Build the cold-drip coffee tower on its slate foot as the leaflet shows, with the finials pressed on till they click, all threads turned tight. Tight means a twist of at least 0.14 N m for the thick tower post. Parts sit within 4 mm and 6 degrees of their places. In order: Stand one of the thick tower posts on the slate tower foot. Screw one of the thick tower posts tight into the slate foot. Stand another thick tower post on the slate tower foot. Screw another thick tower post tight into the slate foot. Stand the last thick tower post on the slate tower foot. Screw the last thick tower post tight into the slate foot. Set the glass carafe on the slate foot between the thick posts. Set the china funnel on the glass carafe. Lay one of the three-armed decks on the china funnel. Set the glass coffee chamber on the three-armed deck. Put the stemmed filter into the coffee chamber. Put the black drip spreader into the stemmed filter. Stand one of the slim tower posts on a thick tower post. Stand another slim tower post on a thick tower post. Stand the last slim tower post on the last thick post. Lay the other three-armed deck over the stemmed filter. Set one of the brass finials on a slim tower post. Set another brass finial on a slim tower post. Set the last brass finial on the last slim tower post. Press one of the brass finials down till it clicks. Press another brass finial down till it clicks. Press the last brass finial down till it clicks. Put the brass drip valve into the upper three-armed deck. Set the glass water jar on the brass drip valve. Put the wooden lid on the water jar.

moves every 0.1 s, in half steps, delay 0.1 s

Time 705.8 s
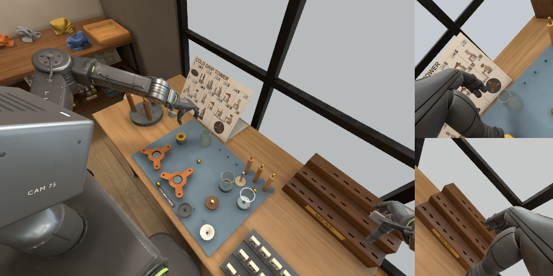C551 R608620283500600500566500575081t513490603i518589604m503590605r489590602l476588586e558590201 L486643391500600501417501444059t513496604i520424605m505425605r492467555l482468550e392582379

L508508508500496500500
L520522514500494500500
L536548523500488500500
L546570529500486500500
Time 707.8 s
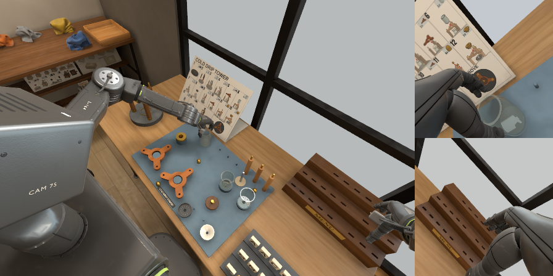C551 R608620283500600500566500575081t513490603i518589604m503590605r489590602l476588586e558590201 L505680403500600500431500428059t513496604i520424605m505425605r492467555l482468550e422599383

hold
L496504498
L496500498
hold
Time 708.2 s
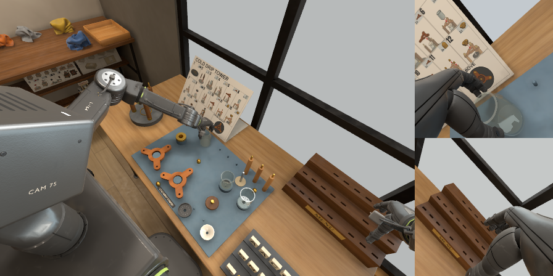C551 R608620283500600500566500575081t513490603i518589604m503590605r489590602l476588586e558590201 L505681403500600500431500428059t513496604i520424605m505425605r492467555l482468550e423599383

Lt500495500i500503500m500503500
Lt500493500i500506500m500505500
Lm500505500
Lt500494500i500506500m500505500
Lt500495500i500505500m500505500
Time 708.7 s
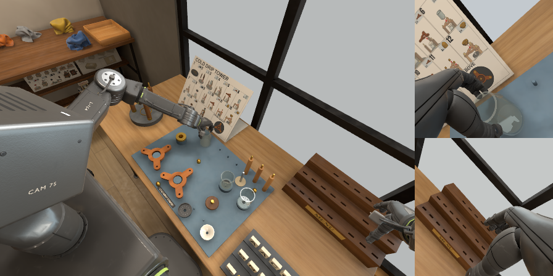C551 R608620283500600500566500575081t513490603i518589604m503590605r489590602l476588586e558590201 L505681403500600500431500428048t513490604i520430605m505429605r492467555l482468550e423599383

Li500505500m500505500
Lt499500500i500501500m500501500
Lt500493500i500503500m500503500
Lt501486499i499506500m500506499r500500498l500499498
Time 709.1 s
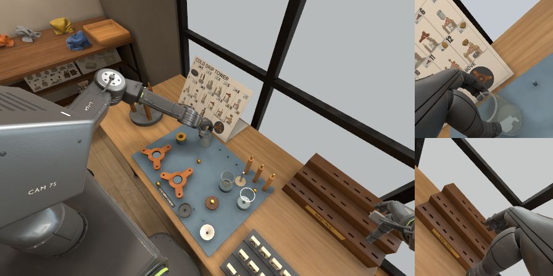C551 R608620283500600500566500575081t513490603i518589604m503590605r489590602l476588586e558590201 L505681403500600500431500428044t513489604i520432605m505432605r492467555l482468550e423599383

Lt501481497i499509499m500508498l501500498
Lm500508498r500500497l501500498
Lt501481497i499510499m500510498l501500498
L498496500r500500498
